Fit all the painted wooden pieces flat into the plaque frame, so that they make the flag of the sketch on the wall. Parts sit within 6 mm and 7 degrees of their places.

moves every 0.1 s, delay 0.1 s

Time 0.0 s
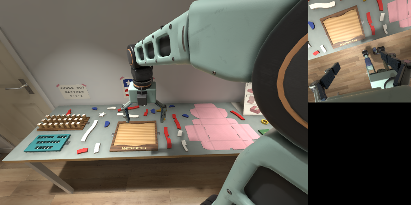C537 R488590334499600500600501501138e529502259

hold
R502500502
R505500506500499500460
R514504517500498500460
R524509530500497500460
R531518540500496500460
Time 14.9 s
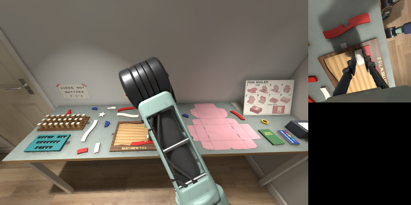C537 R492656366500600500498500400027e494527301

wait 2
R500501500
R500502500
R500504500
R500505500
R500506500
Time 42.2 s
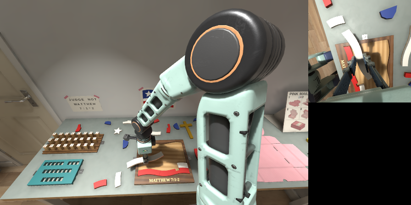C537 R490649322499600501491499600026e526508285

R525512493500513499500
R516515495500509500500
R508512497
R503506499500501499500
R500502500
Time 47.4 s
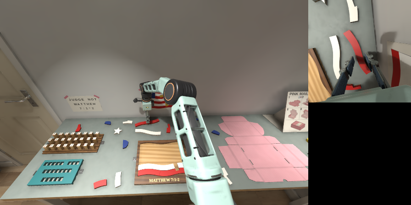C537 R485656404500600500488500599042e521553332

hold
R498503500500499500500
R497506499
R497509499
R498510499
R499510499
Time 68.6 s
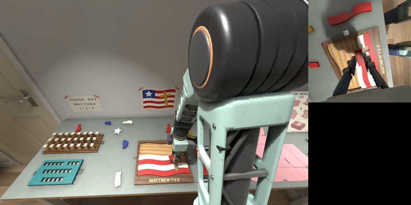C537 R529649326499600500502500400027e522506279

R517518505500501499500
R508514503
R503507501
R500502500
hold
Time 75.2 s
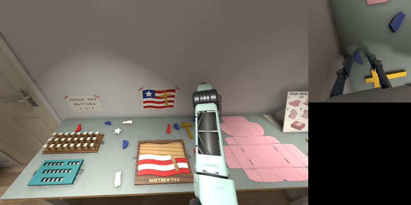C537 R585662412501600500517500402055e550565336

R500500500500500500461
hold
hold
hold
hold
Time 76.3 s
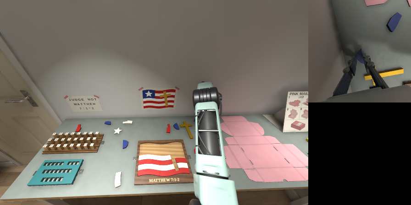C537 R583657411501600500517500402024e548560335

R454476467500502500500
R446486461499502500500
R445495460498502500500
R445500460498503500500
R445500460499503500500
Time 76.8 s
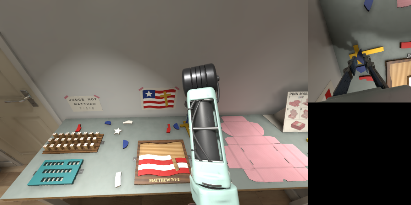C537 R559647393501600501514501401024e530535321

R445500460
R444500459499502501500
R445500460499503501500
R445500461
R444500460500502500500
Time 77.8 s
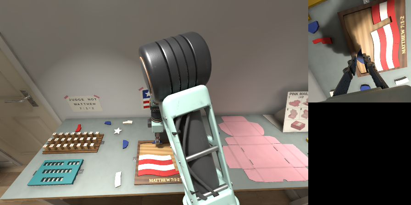C537 R500648349501600501505501400024e505514289

R476518483
R485518489
R493513494
R498507498
R499503500
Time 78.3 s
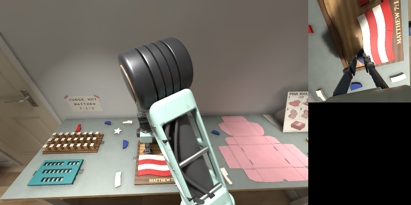C537 R489656341500600501504501400024e499516288

hold
R500500500500501500500
hold
hold
hold
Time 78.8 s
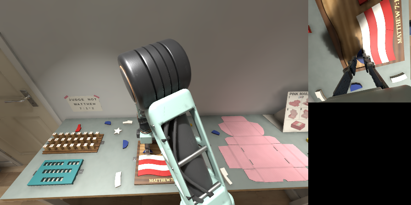C537 R489656340500600500503500400024e499517289

hold
R499502498
R499504497500501500500
R500505498
R500506499
R500506499
R500504498
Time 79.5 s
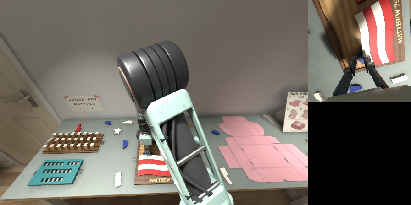C537 R488659340500600500502500400024e498518289

R500501497
R500500498
hold
hold
R500501499499500500510
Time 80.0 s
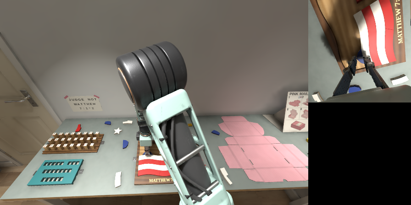C537 R488660339500600501502501400024e498518290

hold
R500500500
hold
hold
R500500501500500500492
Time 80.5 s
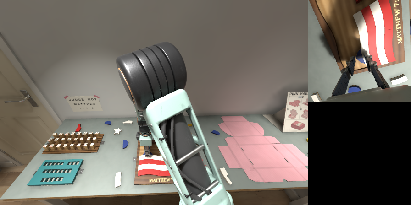C537 R488660339500600500502500400034e498518290

hold
hold
hold
R499497501500498500526
R496493502500495500500
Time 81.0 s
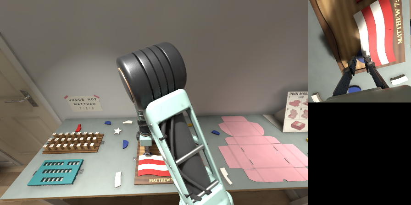C537 R488660339500600500502500400026e498518290

R489487506500486500500
R481485509500476500500
R474490513500467500500
R471496515500463500500
R470499515500461500500
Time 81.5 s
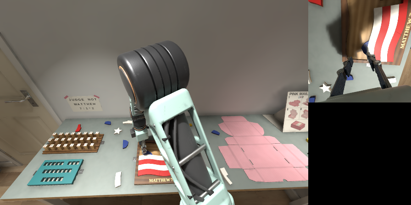C537 R479654343500600500543500409052e498517289

R469500515500460500500
R471500515500461500500
R470500515499461500500e493512513
R470501516500461501500
R470501515500462501500
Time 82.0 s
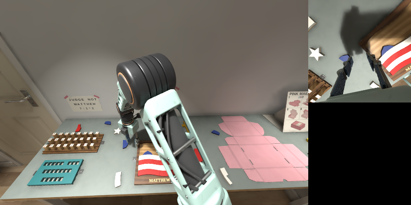C537 R462654352501600500593499463052e495523296

R473500513500465501500
R477501511500471500500
R485505508500480500500
R491507505500488501500
R496505502500495501500
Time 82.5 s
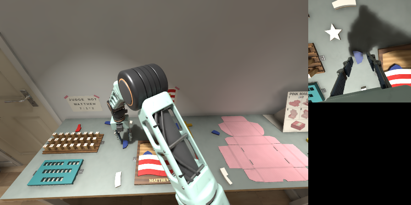C537 R451655357501600500599499516052e493530304

R499503500
R500502500501500500500
hold
R500499500500500500500
hold
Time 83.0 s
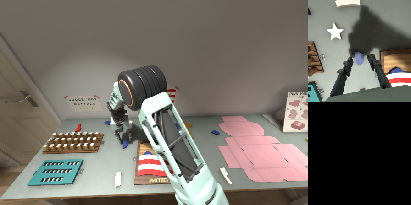C537 R450656358500600500598500518052e492531305

R500500500
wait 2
R501506499
R501512498
R500513498
R500511499
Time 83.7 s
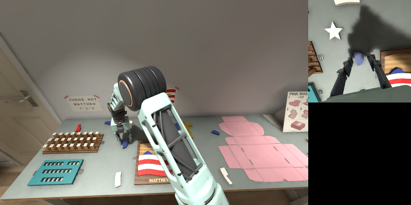C537 R450659357500600500598500518052e492532305

R500507500
R500504500
hold
hold
R500499500500500500473
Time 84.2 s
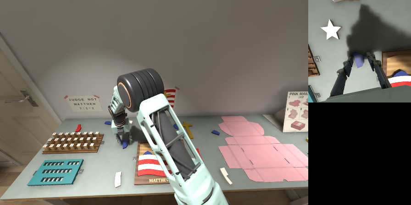C537 R450662357500600500598500518052e491534306

hold
hold
hold
hold
hold
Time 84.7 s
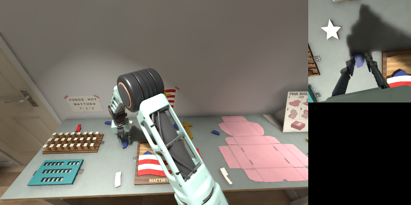C537 R450662357500600500598500518036e491534306

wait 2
R500497500
R501491500
R506482498500501500500
R513477494500502500500
R525480489500504500500
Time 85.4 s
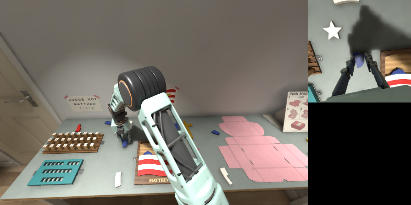C537 R451658357500600500598500518036e492531304

R536487486499505500500
R542495483499506500500
R541499483499506500500
R536501485500505499500
R529503488500504499500
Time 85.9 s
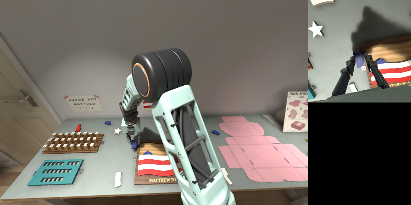C537 R470652349499600500600501508036e503520298

R520508491499503499500
R513511494
R506509498
R502505499
hold
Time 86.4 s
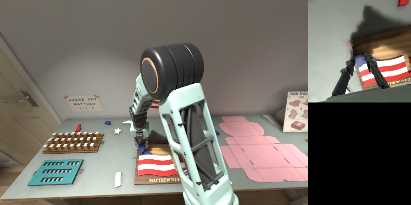C537 R480656345500600500600500504036e506518297

hold
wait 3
R500501500
R501502499
R501504499
R501505499
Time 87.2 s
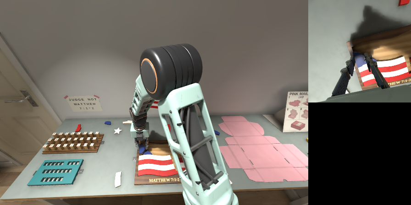C537 R480657345500600500600500504036e506519297

R500505500
R500505499
R499504497
R498502495
R498500496
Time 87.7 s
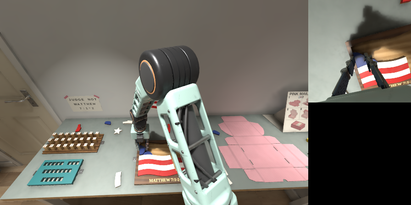C537 R480659344500600500600500504036e505520298

R500500499
R500501500
hold
hold
hold
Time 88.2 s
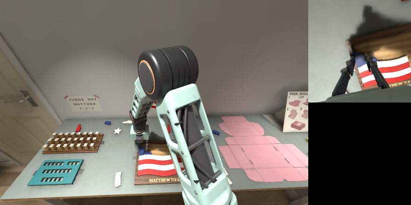C537 R480660343500600500600500504036e505520298

R500500500500500500510
hold
hold
hold
hold
R500500500500500500493
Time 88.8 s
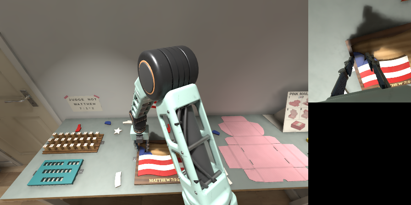C537 R480660343500600500600500504046e505520298

hold
hold
hold
hold
R498496502500499500531
R492492506500496500500
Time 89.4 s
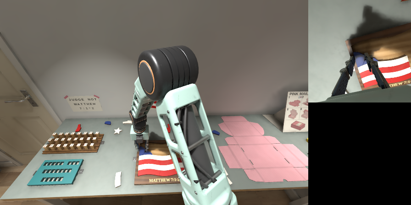C537 R480660343500600500600500504039e505520298

R478487517500489500500
R464484528500483500500
R453488538500477500500
R445494543500473500500
R442499545500472500500
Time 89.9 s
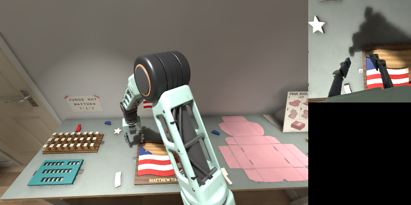C537 R465653355500600500596500528070e501524302

R443501543501473501500
R447502541501475501500
R453503537501478501500
R465506528501483501500
R477509518501489501500
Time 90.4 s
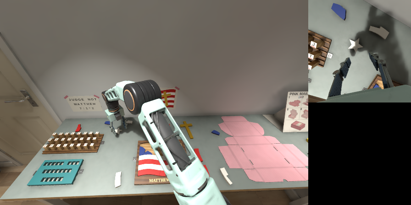C537 R436653376501600499571500570070e489548317

R489508509501495501500
R496505504
hold
R499500501501500501500
hold
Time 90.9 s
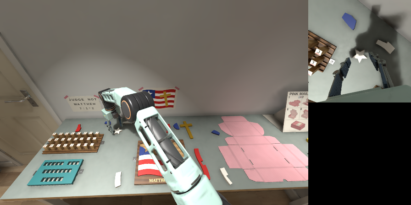C537 R430656381501600500563500577070e485558320

hold
hold
R499506498
R498511497500499500500
R498513497
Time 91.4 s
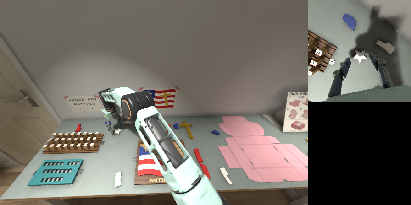C537 R429657381500600500563500577070e485558320

R499511499
R500507500
R500503500
R500501500
R500500500500500500474
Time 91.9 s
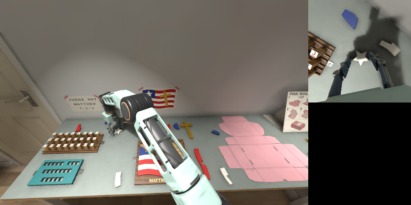C537 R429662381500600500563500578070e484560320

R500500500
hold
hold
hold
hold
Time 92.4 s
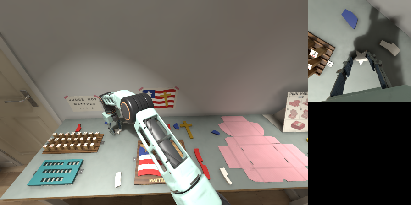C537 R429662381500600500563500578054e484560320

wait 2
R500496500
R501491499500499500500
R508481495500495500500
R518474489500489500500
R533474481500479500500
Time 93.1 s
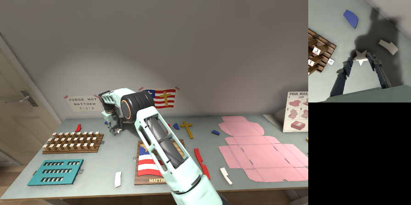C537 R431658380500600500560500580054e486556319

R546483474499471499500
R553491470499467499500
R556497467499464499500
R555499466498464499500
R556500467498464499500
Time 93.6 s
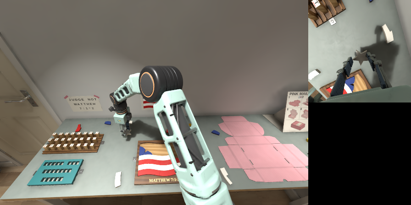C537 R455650366499600502511498599054e505531313

R553500469499467499500
R549501471499469499500
R541504476499474499500
R533507481499479500500
R523512486499485500500
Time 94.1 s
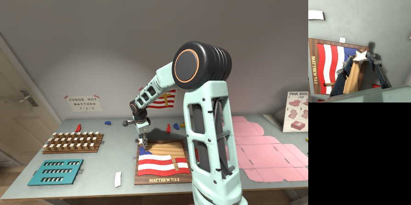C537 R483651351500600501453499588054e524519304

R514515491499490499500
R506512496
R503507499500499500500
hold
R500500500500500500500
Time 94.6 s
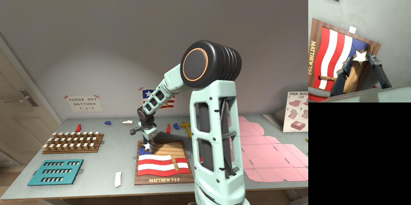C537 R490656346500600500439500579054e528519305

hold
hold
hold
R500501500
R500502500
R501503500500501500500
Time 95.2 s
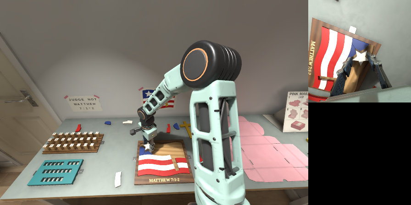C537 R490657346500600500439500579054e528519305

R501504500
R500505500
R500506500
R499504499
R497503497
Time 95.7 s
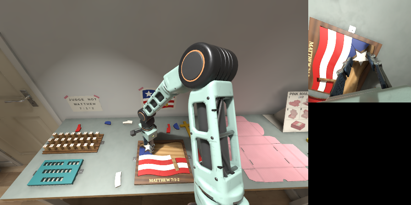C537 R490659346500600500439500579054e527520307

R497501496
hold
R500500499
hold
hold
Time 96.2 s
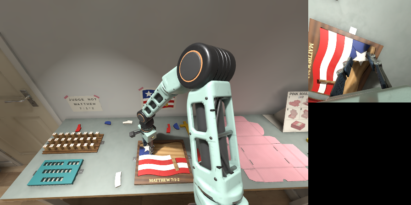C537 R489660345500600500439500579054e527520307

R500500500500500500510
hold
hold
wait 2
R500500500500500500493
hold
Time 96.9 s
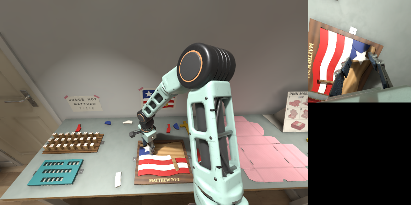C537 R489660345500600500439500579064e527520307

hold
hold
hold
R498497498500498500486
R494492494500495500500
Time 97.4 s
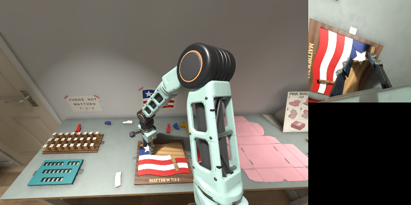C537 R489660345500600500439500579057e527520307

R484486483500487500500
R473483471500478500500
R462487460500470500500
R457494454500465500500
R455498452500463500500
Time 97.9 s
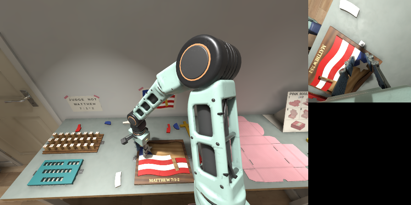C537 R478653333500600500417500556043e524516301

R455500452500463500500
R459501456499466500500
R466502462499471500500
R475505473499479501500
R483508483499487501500
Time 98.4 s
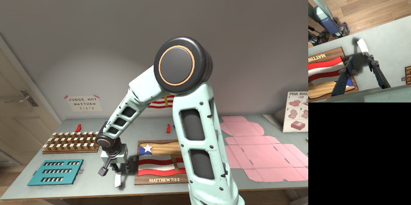C537 R456653308501600501400501494043e512518299

R492507492499494501500
R497504497500498501500
R500502499
hold
hold
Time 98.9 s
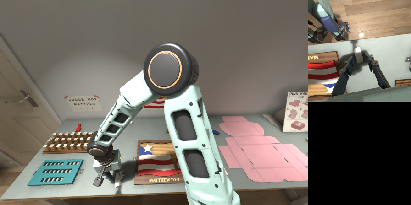C537 R451656303500600500402500481043e508520300

hold
hold
R501506501
R502513501
R502515500
R501512499
